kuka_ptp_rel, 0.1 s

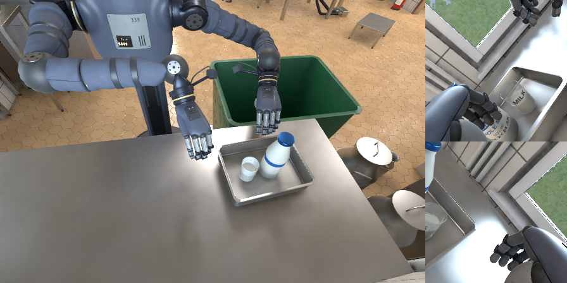R joints 89 -5 -88 83 -135 78 -109, 553 181 154, 17 0 -99, 93 34 16, 33, tips 15 24 123, 21 71 125, 4 74 125, -12 75 122, -27 76 109. L joints -19 64 26 124 63 -55 3, 478 397 120, 30 2 -95, -91 30 -28, 39, tips 15 -20 124, 21 -73 125, 4 -74 125, -12 -74 121, -27 -76 109. Torso joints 745. Camera 894 120 651, -57 16 -80, 19 98 6

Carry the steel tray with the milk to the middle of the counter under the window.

R: PTP_REL {A1 -0.92, A2 -0.51, A3 -0.92, A4 -0.02, A5 -2.79, A6 -4.07, A7 -2.98}
R: GRIP(36.4)
R: SET_thumb({thumb_x 0.1, thumb_y -2.0, thumb_z 0.1})
R: SET_index({index_x 0.0, index_y 2.3, index_z -0.7})
L: PTP_REL {A1 -1.71, A2 -0.44, A3 3.20, A4 -3.45, A5 7.58, A6 -0.06, A7 -13.14}
L: GRIP(38.4)
SET_torso({t1 -1.1})
